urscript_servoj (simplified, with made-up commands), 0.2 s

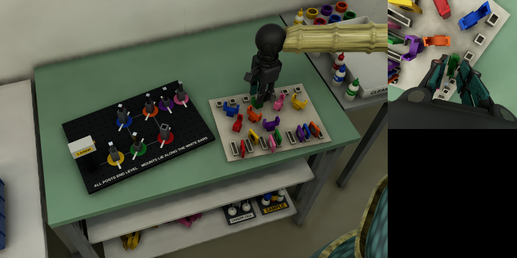R joints 116 50 68 107 105 84 -31, 714 -236 874, 0 -1 -100, 100 -9 0, 30. Torso joints 460. Camera 82 354 1849, 51 -27 -81, -49 -87 -1
servoj([2.0169, 0.8700, 1.1795, 1.8734, 1.8267, 1.4575, -0.5495])
rq_move(186)
set_torso([0.460])

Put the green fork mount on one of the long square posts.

servoj([2.0038, 0.8692, 1.1706, 1.8771, 1.8140, 1.4391, -0.5454])
